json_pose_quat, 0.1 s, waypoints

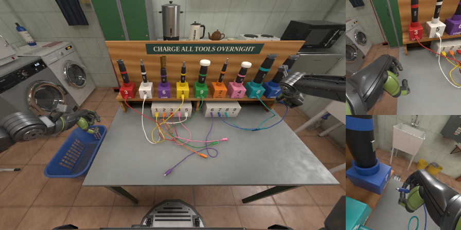R 589 -585 147, 35 -5 -93, -2 -100 4, 1, tips 17 34 107, 19 53 109, 6 45 63, -10 42 56, -22 41 51. L 432 333 146, 16 -44 -88, -96 -28 -3, 17, tips 17 -24 106, 17 -69 108, 7 -43 74, -10 -40 66, -21 -40 59. Base. Head 0 46. Camera 102 0 556, 70 0 -72, 0 -100 0
{"right": {"position": [0.589, -0.585, 0.147], "rotation": [0.022, 0.983, -0.008, 0.179], "gripper": 0.001, "thumb": [0.017, 0.034, 0.107], "index": [0.019, 0.053, 0.109], "middle": [0.006, 0.045, 0.063], "ring": [-0.010, 0.042, 0.056], "little": [-0.022, 0.041, 0.051]}, "left": {"position": [0.432, 0.333, 0.146], "rotation": [0.132, 0.775, -0.585, 0.200], "gripper": 0.017, "thumb": [0.017, -0.024, 0.106], "index": [0.017, -0.069, 0.108], "middle": [0.007, -0.043, 0.074], "ring": [-0.010, -0.040, 0.066], "little": [-0.021, -0.040, 0.059]}, "base": [0.000, 0.000, 0.000], "head": [0.000, 0.801]}

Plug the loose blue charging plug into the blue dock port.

{"right": {"position": [0.608, -0.588, 0.148], "rotation": [0.036, 0.967, -0.044, 0.247], "gripper": 0.000, "thumb": [0.021, 0.055, 0.092], "index": [0.025, 0.029, 0.090], "middle": [0.006, 0.045, 0.062], "ring": [-0.010, 0.041, 0.057], "little": [-0.021, 0.041, 0.052]}, "left": {"rotation": [0.131, 0.779, -0.580, 0.200], "thumb": [0.016, -0.024, 0.107], "index": [0.017, -0.070, 0.108], "middle": [0.007, -0.044, 0.073]}, "base": [0.000, 0.000, 0.002], "head": [-0.002, 0.800]}
